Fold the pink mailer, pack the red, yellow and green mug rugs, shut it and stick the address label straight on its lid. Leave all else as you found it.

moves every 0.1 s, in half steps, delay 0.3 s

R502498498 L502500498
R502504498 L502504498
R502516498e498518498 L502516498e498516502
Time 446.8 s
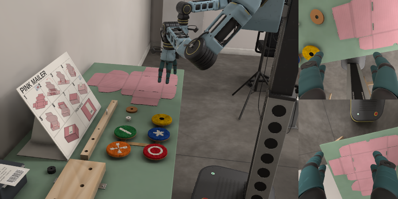C526 R549619675500600500465500406111t519434631i519566631m481566631r481434631e621554699 L526628590500600500535500594112t519566631i519434631m481434631r481566631e549578517

R502532498e498536500 L502532498e498534502
R502550498e498550500 L502550500e500550502
R502562500e498558498 L500562500e502556502
R502564500e500558498 L502564500e502556502
R502556498e500556498 L502558498e500554500
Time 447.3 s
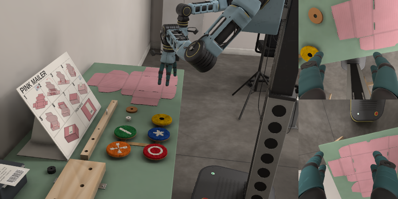C526 R549624675500600500466500406111t519434631i519566631m481566631r481434631e621559699 L526633590500600500535500594112t519566631i519434631m481434631r481566631e549583517

R502552498e498554498 L502552498e500552500
R502548498e498552498 L502550498e500552500
R502550498e498552498 L502548498e500552502
R502548498e498552500 L502548500e498550500
R502540500e498550500 L502540500e496550501
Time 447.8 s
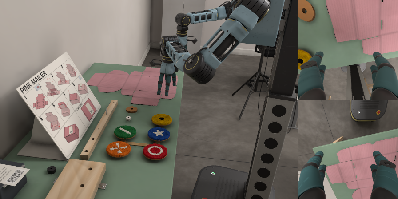C526 R549635675500600500466500406111t519434631i519566631m481566631r481434631e621569699 L526645590500600500535500594112t519566631i519434631m481434631r481566631e550592517

R502524500e498536502 L502526498e496538501
hold
R502502498
hold
hold
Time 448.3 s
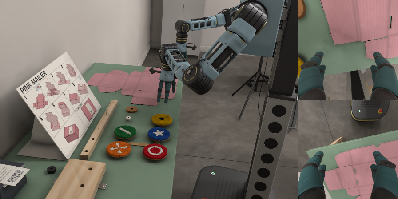C526 R549644675500600500466500406111t519434631i519566631m481566631r481434631e621579699 L526653590500600500535500594112t519566631i519434631m481434631r481566631e549603517

B500499501
L500500500 B500493503
B500482508
B500470513
B500461517
B501453521
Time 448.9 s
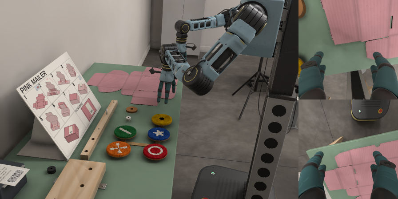C526 R549644675500600500466500406111t519434631i519566631m481566631r481434631e621580700 L526654590500600500534500594112t519566631i519434631m481434631r481566631e550604517

B501446524
B501441526
L502500500 B501439527
B501439527
B501442525
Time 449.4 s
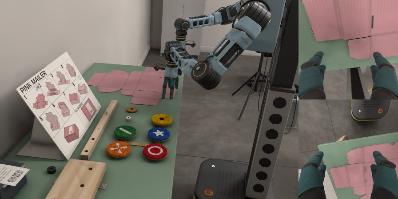C526 R550644693500600500473500404111t519434631i519566631m481566631r481434631e619580726 L534654606500600500527500596112t519566631i519434631m481434631r481566631e564604538

B501447523
B501453521
B501461517
B500471513
B500483508
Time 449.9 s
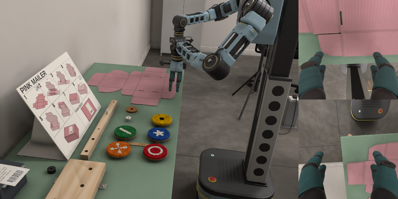C526 R549644713500600500482500402111t519434631i519566631m481566631r481434631e615580749 L540654626500600500518500598112t519566631i519434631m481434631r481566631e575604557

hold
hold
hold
hold
hold
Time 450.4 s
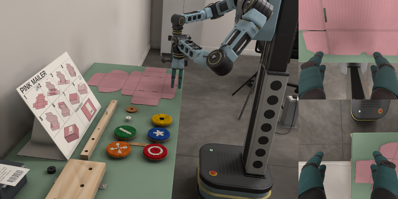C526 R547644722500600500486500401111t519434631i519566631m481566631r481434631e612580760 L543654634500600500514500599112t519566631i519434631m481434631r481566631e580604567

hold
hold
hold
R492498494500514500500t500505500i500495500m500495500r500505500 L489496488500534500500t500495500i500505500m500505500r500495500
R481496490500528500500 L477492481500568500500
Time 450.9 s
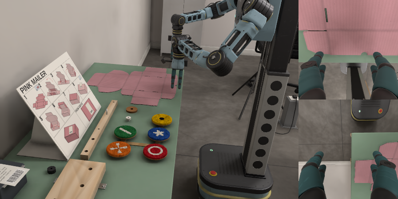C526 R547644722500600500486500401111t519434631i519566631m481566631r481434631e613580760 L543654634500600500514500599112t519566631i519434631m481434631r481566631e580604567

R473496488500538498500 L466490475502594498500t500495500i500505500m500505500r500495500
R470496486502540498500t500504501i500494502m500494502r500506502 L463490474502602498500t500496501i500507502m500507502r500493502
R470496486502542498500t500514502i500479503m500479503r500521503 L463488474502604498500t500486503i500521504m500521504r500479504
R473496488502542500500t500505501i500493502m500493502r500507502 L463488472502604500500t500495501i500507502m500507502r500493502
R473496488500542500500t500510502i500484502m500484502r500516502 L463488474502604500500t500490502i500515502m500515502r500485502
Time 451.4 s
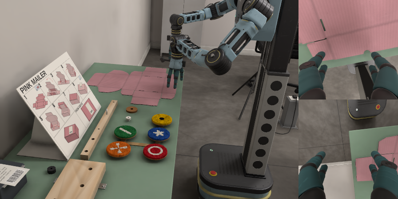C526 R545644721501600500474500404106t519439631i519561631m481561631r481439631e610581759 L539653632500600500544500590106t519561631i519439631m481439631r481561631e577601565

R473496488500542500500t500492498i500511497m500511497r500489497 L463490472502604500500t500508498i500489497m500489497r500511497e472462484
R470496486502542500500 L463488474502604500500r500511497
R470496486502542500500 L463488472502604498500
R472496486502540500500 L463488474503604497500
R473496488500540500500 L465488473503606497500
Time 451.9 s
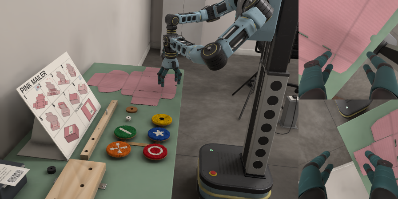C526 R538643718502600500445501416082t519448633i519547634m481547634r481453634e605584754 L531651626502600500594499534083t519552633i519452634m481452634r481548634e572593562

R473494488502542500500 L465488473504606499500
R471494488502542498500 L463488474502604500500
R472496486502542498500 L463490474502604500500
R472496486502542500500 L463490474504604499500
R473496488502542500500 L463488474504604499500
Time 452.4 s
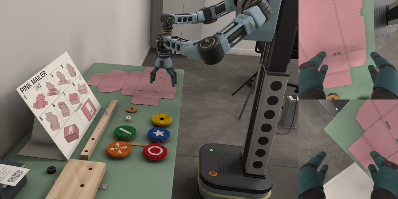C526 R532643716503600500422502437103t519440631i519560631m481560631r481440631e599586749 L523648621503600500591497458104t519560631i519440631m481440631r481560631e567587559

R471496488502540500500 L465488473504604499500
R473496488502540500500 L465488473504604499500e482472504
R473496488502540500500 L464488476504604499500
R473496488502542500500 L463488474504604499500
R471496488502542500500 L464488476504604499500
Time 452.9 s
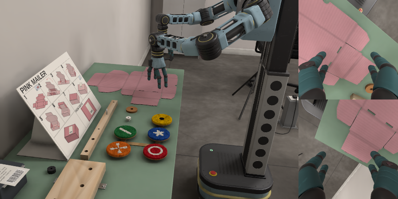C526 R524642713505600499406505467103t519440631i519560631m481560631r481440631e592587741 L514646615504600500528499404104t519560631i519440631m481440631r481560631e564581559

R470498486502542500500 L465488473506604499500
R471500488502540500500 L465488473506604499500
R473510490504536499500 L465488473506604499500
R478520493502528500500 L464490476506606499500
R483530496502518500500 L464494476504604499500
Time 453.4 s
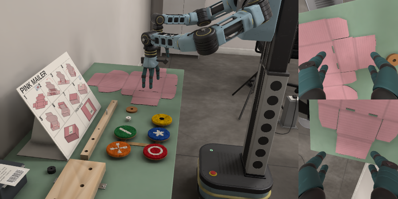C526 R518642710507600499400507498103t519440631i519560631m481560631r481440631e587586735 L506644609506600500453503412104t519560631i519440631m481440631r481560631e561576561

R489534498 L464506477504598499500
R494536499 L468534485504572501500
R496534501 L475560491502542502500
R496524501500500502500 L487554497500518502500
hold
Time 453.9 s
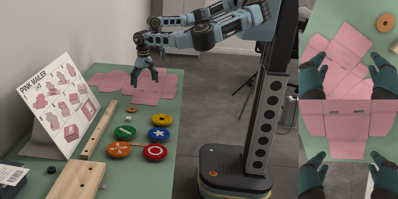C526 R513646709508600499401508514103t519440631i519560631m481560631r481440631e583586729 L498643604507600500408507461104t519560631i519440631m481440631r481560631e559574564

hold
hold
hold
hold
hold
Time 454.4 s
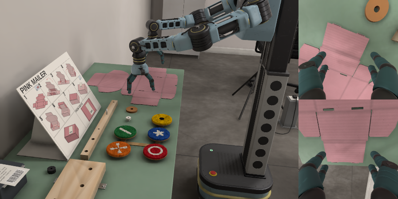C526 R512651709507600499401507514103t519440631i519560631m481560631r481440631e583586727 L495651603507600499402507480104t519560631i519440631m481440631r481560631e558577570

R504498501
L504498501
hold
hold
R504498499
hold
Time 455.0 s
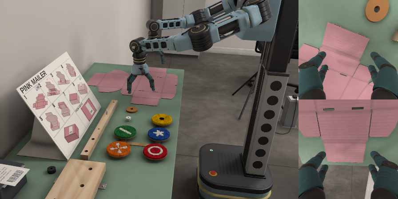C526 R512651709507600499401507514103t519440631i519560631m481560631r481440631e583587727 L495651603507600499402506479104t519560631i519440631m481440631r481560631e558577570

hold
R494526499 L496526499
R487550499 L487552499
R489560496 L489560498
R498548498 L498548498
R512530497 L512528497
R528514498 L528512496
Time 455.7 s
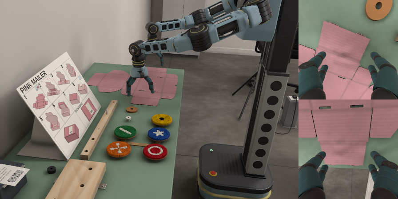C526 R511658709507600499401508514104t519440631i519560631m481560631r481440631e581586722 L493658603507600500402507479104t519560631i519440631m481440631r481560631e557579577

R544504494 L544504494e513506442
R555500491e540524548 L557502491
R562498492 L563500490
R564498492 L566500491r500498500
R564500492 L566500491t500499500
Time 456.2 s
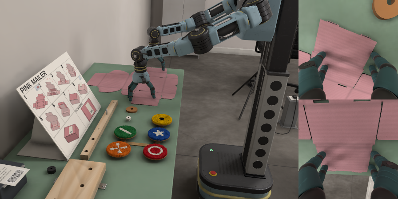C526 R516662708507600500401507514104t519440631i519561631m481560631r481440631e586591726 L498662602506600499402505479104t519561631i519440631m481440631r481561631e560581570

R564500492i500499500 L566498491
R564500492 L566500491
R564500494 L566500491
R564500494i500498501 L564500492r500499501
R564500492 L564500492
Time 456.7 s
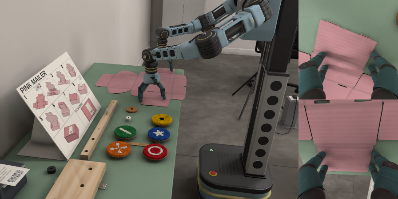C526 R528662706506600500401506514105t519440631i519561631m481560631r481440631e594594735 L510662601506600499402505479104t519560631i519440631m481440631r481560631e564581559

R564500492 L564500492t500499500
R562500492 L562500492
R556500493 L556500493
R546500494i500498501 L546500494
R530500497 L530500495
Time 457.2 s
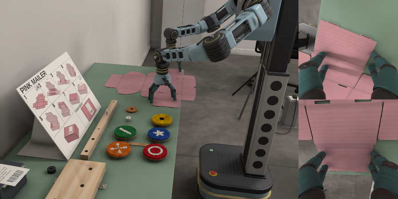C526 R541661705506600499401506514104t519440631i519561631m481561631r481440631e603597741 L523662599506600499402505479104t519560631i519440631m481440631r481561631e570581549

Ri500497500
Ri500497500 Lr500498500
hold
R502500500
Lr500497501
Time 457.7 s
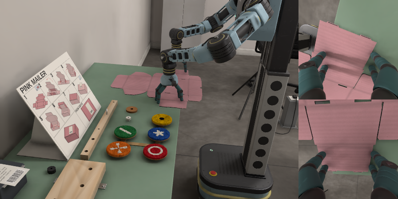C526 R548661704506600499401506514104t519440631i519560631m481561631r481440631e609597745 L531662598506600499402506479104t519560631i519440631m481440631r481561631e574580544

R500484500t500512500i500487500m500488500r500512500 L502486508
R494458501 L500460518500502500500
R482436504491510498500t500512500i500488500m500488500r500512500 L507452548500508502500
R470432505478524493500t500512500i500488500m500488500r500511500 L521466583501516504500r500501500
R462442505466540487500t500512500i500488500m500488500r500512500e482486504 L536488613501522504500e465516553
R460458505457548483500t500512500i500488500m500488500r500512500e485492499 L544500627501526504500
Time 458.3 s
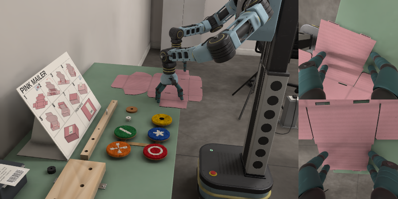C526 R548659704507600499401507514087t519448631i519552631m481553631r481447631e608597745 L531660599507600499402506480103t519560631i519440631m481440631r481559632e574579544

R460470505453554484500t500505500i500495500m500490500r500510500 L545502633503526503500
R462476503451556484500t500504500i500495500m500495500r500505500 L547504633503526505500
R462478503453556484500t500503500i500496500m500496500r500504500 L546504631503526505500
R462478503453556484500t500512498i500483497m500485497r500515497 L546504631503526505500
R462478503453556482500t500505499i500493499m500492499r500508499 L537504608503522505500
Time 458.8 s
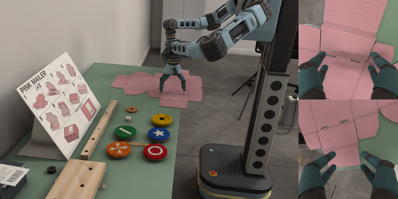C526 R539647704512595470411524540056t519464631i519537631m481537631r481464631e606595746 L538656624504600499400503496103t519560631i519440631m481440631r481559632e566584558

R463480500451556484500t500498500i500502500m500501500r500499500 L523502566
R463486498451556484500 L513500528500506502500
R464494496453556484500
R463504492453556484500
R463514490453556484500
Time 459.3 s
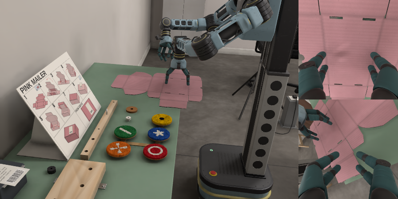C526 R532643704504579438434549557040t519471630i519527630m481528630r481472630e606596744 L545657645500600500401500511103t519560631i519440631m481440631r481559632e563587572

R462522486453556484500
R462526486453558484500
R463528484453558484500
R465528483453558484500
R472524486462548486500
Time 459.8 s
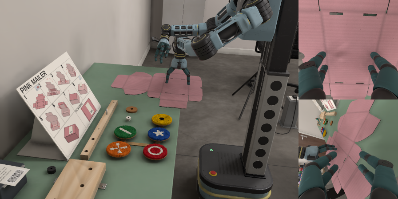C526 R523643702482553417466576556051t519466631i519534631m481534631r481467631e608602739 L545657646500600500401500512103t519560631i519440631m481440631r481559632e563587573

R484516491475530491500
hold
hold
hold
R502498498
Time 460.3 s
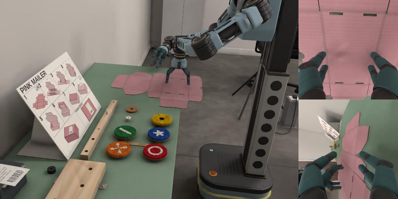C526 R515648700456530416493593537051t519466631i519534631m481534631r481466631e611608731 L545657646500600500401500512103t519560631i519440631m481440631r481559632e563587573

hold
hold
R501498496 L502500498
L501500496
hold
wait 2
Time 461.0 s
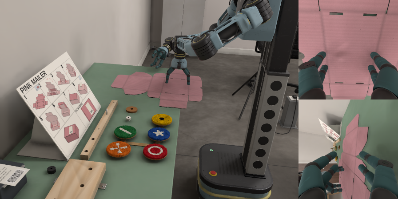C526 R514649699454529416494593536051t519466631i519534631m481534631r481466631e611608730 L545657646500600500401500512103t519560631i519440631m481440631r481559632e563588573

L498514500
L497528503
L497536503
L500530502
L502516498501500506500
